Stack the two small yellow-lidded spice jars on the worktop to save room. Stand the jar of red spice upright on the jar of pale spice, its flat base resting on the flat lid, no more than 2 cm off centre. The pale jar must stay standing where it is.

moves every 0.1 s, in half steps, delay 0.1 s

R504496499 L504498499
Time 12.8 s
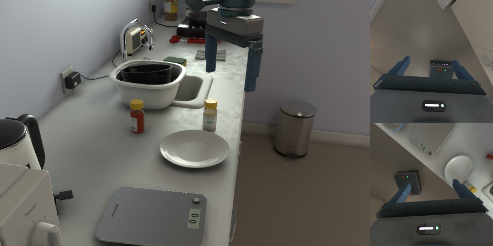C530 R523568417500600500444500583110e586479473 L583625227500600500444500583110e653602274

R502496501
R496494507500502502500
R486490518499506506500
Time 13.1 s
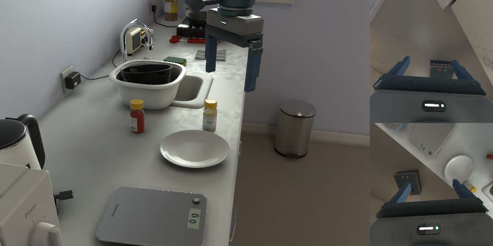C530 R523568417500600500444500583110e586479473 L583625227500600500444500583110e653602274

R470486531499510513500
R455480547498514517500
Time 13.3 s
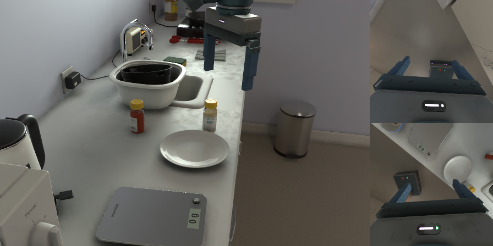C530 R521568419499600500445499584110e586479474 L583625227500600500444500583110e653602274

R441478563499518523500 L502496501
R430474580500524525500
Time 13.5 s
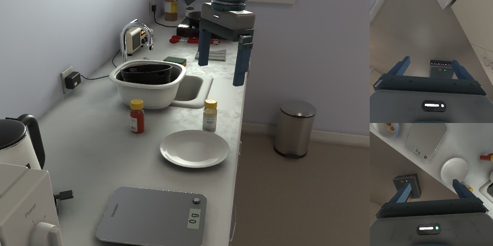C530 R517566422494600499449497586110e587482478 L583625227500600500444500583110e653602274

R421476594498530529500
R415476610499536531500
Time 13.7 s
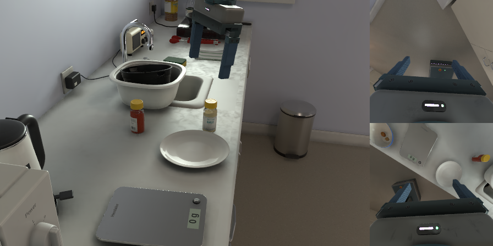C530 R511565429487599500455494589110e588486482 L583625227500600500444500583110e653602274

R410482625497542533500
R411490638498548535500
